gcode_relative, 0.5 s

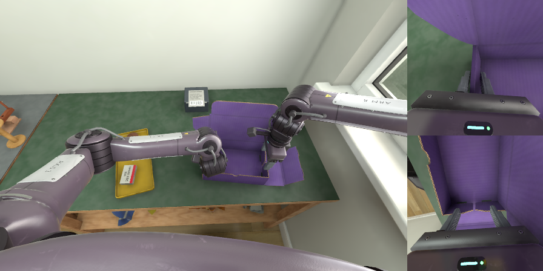R 468 -197 79, 1 1 -100, 100 1 1, 70. L 486 38 32, 59 16 -79, -2 -98 -21, 23. Base. Head 6 54. Camera 126 7 672, 58 6 -81, 10 -100 0

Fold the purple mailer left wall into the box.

T1 G91 G1 X-0.8 Y0.0 Z0.5 A0.0 B0.0 C0.0 S72.2
T2 G91 G1 X-0.7 Y-0.1 Z-15.6 A0.0 B0.0 C0.0 S22.4
M100 (base) 0.1 0.0 0.1
